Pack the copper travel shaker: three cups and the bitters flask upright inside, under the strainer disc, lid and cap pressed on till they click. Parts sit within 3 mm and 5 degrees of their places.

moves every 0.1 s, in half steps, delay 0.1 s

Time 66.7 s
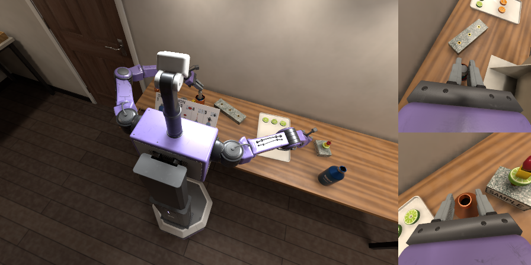C558 R695789431564556553563500423050e610699369 L512751495570572495492501400018e404694455

hold
L500508500
R500500500
R500500500500502500460
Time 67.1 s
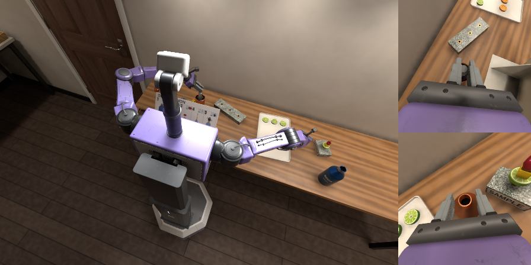C558 R695790431564556553563500423050e610699369 L512753495570572495492501400018e404694455

R500500500500502500460
R500500500500500500460
R500500500500500500490
R500500500500500500490
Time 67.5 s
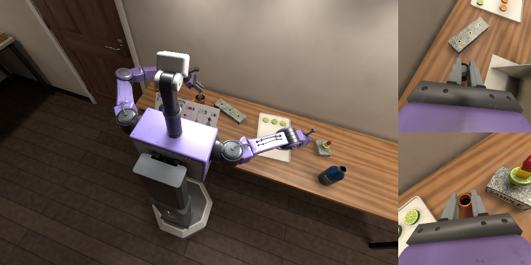C558 R695789431564556552563500422031e610699370 L512753495570572495492501400018e404695455

R500500500500500500490
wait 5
L500520500
L500542500
L500570500
